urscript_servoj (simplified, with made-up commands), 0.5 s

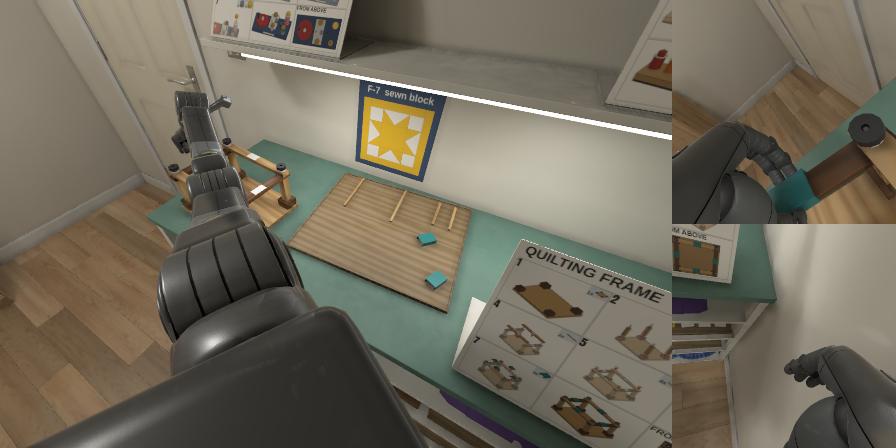R joints 119 101 -112 137 -105 82 -133, 277 -376 204, -25 4 -97, 95 -16 -26, 96, tips 15 -12 123, 21 106 124, 4 106 125, -13 107 122, -28 104 102. L joints 4 65 85 40 -14 -70 28, 8 932 147, 2 2 -100, 40 -92 -1, 28, tips 15 -23 125, 24 -66 125, 7 -65 125, -10 -43 56, -22 -41 51. Torso joints 365. Base. Head 62 46. Camera 28 72 618, 32 61 -72, 88 -47 0
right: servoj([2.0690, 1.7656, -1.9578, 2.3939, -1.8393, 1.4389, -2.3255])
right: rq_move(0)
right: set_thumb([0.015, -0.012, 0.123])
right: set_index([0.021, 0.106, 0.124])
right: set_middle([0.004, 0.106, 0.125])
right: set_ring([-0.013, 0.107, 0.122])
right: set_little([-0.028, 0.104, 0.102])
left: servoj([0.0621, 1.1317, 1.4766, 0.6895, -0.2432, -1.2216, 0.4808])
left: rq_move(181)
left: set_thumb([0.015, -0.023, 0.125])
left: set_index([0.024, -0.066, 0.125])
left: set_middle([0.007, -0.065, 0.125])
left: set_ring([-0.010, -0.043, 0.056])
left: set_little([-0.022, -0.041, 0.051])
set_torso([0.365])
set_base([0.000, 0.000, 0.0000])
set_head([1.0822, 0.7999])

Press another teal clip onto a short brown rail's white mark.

right: servoj([2.0694, 1.7653, -1.9572, 2.3959, -1.8394, 1.4403, -2.3236])
left: servoj([0.0578, 1.1159, 1.4859, 0.6948, -0.2432, -1.2042, 0.4827])
left: rq_move(223)
left: set_thumb([0.017, -0.054, 0.114])
left: set_index([0.022, -0.051, 0.120])
left: set_middle([0.006, -0.050, 0.119])
left: set_little([-0.021, -0.041, 0.052])
set_base([0.000, 0.000, 0.0001])
